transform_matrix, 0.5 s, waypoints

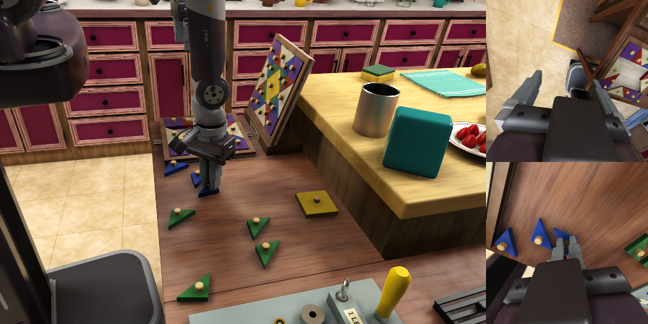R 351 -229 27, 1 0 -100, 57 -82 1, 12. L 450 283 196, 1 0 -100, 0 -100 0, 94. Base. Camera 132 -820 502, 37 74 -55, 91 -42 5
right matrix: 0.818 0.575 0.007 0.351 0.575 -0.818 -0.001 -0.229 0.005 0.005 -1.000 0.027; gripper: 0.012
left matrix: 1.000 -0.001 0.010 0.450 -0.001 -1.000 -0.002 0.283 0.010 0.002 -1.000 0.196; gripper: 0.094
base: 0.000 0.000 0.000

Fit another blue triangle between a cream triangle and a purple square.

right matrix: 0.823 0.568 0.008 0.357 0.568 -0.823 -0.001 -0.213 0.006 0.006 -1.000 0.060; gripper: 0.000
left matrix: 1.000 -0.001 0.010 0.450 -0.001 -1.000 -0.003 0.283 0.010 0.003 -1.000 0.196
